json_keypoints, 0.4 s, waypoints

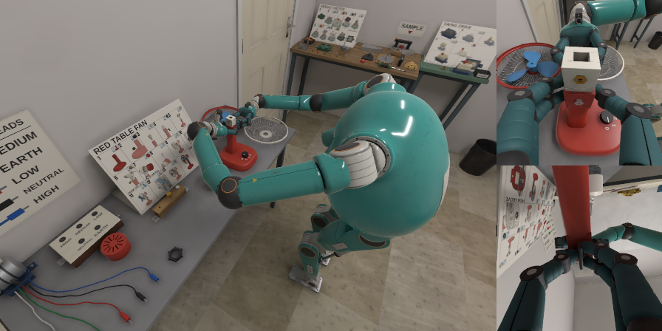R 577 13 172, -1 100 1, -100 -1 7, 2, tips 0 -10 145, 12 10 147, -12 10 146. L 574 55 174, 0 -88 -48, -100 0 0, 30, tips 0 24 145, 12 -23 146, -12 -23 146. Base. Camera 88 746 796, 34 -61 -71, -86 -51 2
{"right": {"points": [577.9, -106.6, 171.6, 588.2, 13.5, 171.5, 565.8, 13.3, 173.0], "thumb": [0.0, -9.8, 144.9], "index": [11.5, 9.7, 146.6], "middle": [-11.5, 9.9, 146.4]}, "left": {"points": [574.4, 160.7, 231.3, 549.6, 55.4, 173.8, 599.4, 55.3, 173.9], "thumb": [0.0, 23.6, 144.9], "index": [11.5, -23.3, 146.2], "middle": [-11.5, -23.2, 146.3]}, "base": [0.0, 0.0, 0.000]}

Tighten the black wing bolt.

{"right": {"points": [578.8, -107.7, 170.9, 587.7, 12.4, 169.1, 568.1, 12.2, 173.4], "thumb": [0.0, 14.6, 130.7], "index": [11.5, -10.9, 136.8], "middle": [-11.5, -9.7, 136.7]}, "left": {"points": [574.8, 159.9, 230.4, 557.0, 54.6, 172.9, 592.1, 54.5, 172.9], "thumb": [0.0, -2.2, 134.0], "index": [11.5, -2.8, 139.4], "middle": [-11.5, -2.9, 139.3]}, "base": [0.0, 0.1, 0.000]}
